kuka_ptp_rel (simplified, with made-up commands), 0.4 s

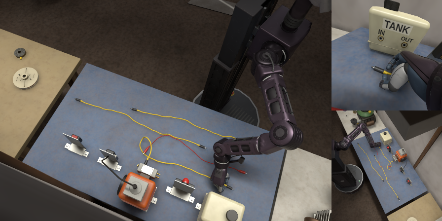R joints 101 40 131 111 -31 -67 -94, 267 -559 1, 46 9 -89, 21 -98 0, 9, tips 15 24 90, 15 55 92, 6 37 62, -8 34 55, -18 33 50. Torso joints 636. Base. Camera 180 -891 1197, -27 32 -91, 74 68 2

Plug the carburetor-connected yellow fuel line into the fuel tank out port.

PTP_REL {A1 -0.71, A2 0.90, A3 1.49, A4 -0.97, A5 0.35, A6 0.35, A7 -0.76}
GRIP(9.4)
SET_torso({t1 3.3})
